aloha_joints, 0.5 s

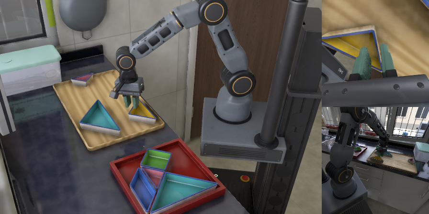R joints -16 19 108 3 58 -66, 453 124 62, -9 2 -100, 98 -15 -9, 21. Torso joints 390. Base. Camera 199 1226 827, 11 -81 -57, -99 -13 1
[-0.285, 0.323, 1.880, 0.050, 1.016, -1.159, 0.22, 0.390, 0.000, 0.000, 0.000]

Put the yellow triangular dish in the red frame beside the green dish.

[-0.285, 0.369, 1.903, 0.053, 0.945, -1.163, 0.22, 0.390, 0.000, 0.000, 0.000]
